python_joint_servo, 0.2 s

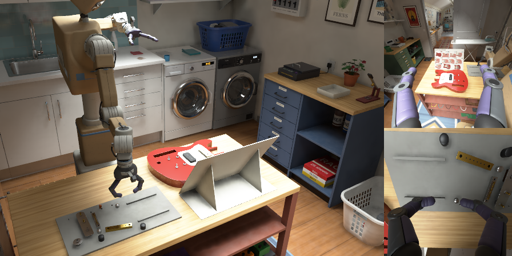R joints -3 25 91 74 17 -98 67, -19 -703 96, 0 -1 -100, -100 -8 0, 46, tips 0 -32 132, 0 30 130. L joints 82 37 -68 139 -32 -20 -166, 291 -60 546, 21 -95 -21, -98 -21 0, 126, tips 0 75 146, 0 -74 147. Torso joints 705. Base. Camera -300 -1812 979, 40 79 -46, 90 -44 3
right.servo_j([-0.044, 0.428, 1.590, 1.284, 0.301, -1.705, 1.178])
right.gripper.move(0.046)
right.move_thumb(0.000, -0.032, 0.132)
right.move_index(0.000, 0.030, 0.130)
left.servo_j([1.430, 0.638, -1.184, 2.427, -0.566, -0.341, -2.900])
left.gripper.move(0.126)
left.move_thumb(0.000, 0.075, 0.146)
left.move_index(0.000, -0.074, 0.147)
torso.move(0.705)
base.move(0.000, 0.000, 0.000)

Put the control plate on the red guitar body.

right.servo_j([-0.042, 0.444, 1.606, 1.229, 0.294, -1.668, 1.168])
right.move_thumb(0.000, -0.033, 0.132)
left.servo_j([1.429, 0.639, -1.184, 2.426, -0.566, -0.340, -2.900])
